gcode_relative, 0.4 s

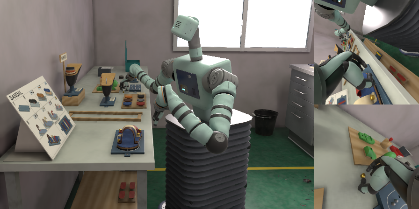R 138 -844 11, 9 4 -100, 34 -94 0, 13, tips 14 21 91, 14 58 92, 5 37 62. L 365 89 69, 30 -15 -94, 46 89 0, 11, tips 15 -23 90, 14 -56 92, 5 -37 62. Base. Camera 1001 1307 548, -45 -85 -27, -88 47 1

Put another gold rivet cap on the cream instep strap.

T1 G91 G1 X1.2 Y0.6 Z-12.8 A0.0 B0.0 C0.0 S13.6
T2 G91 G1 X0.0 Y0.0 Z0.0 A0.0 B0.0 C0.0 S11.3
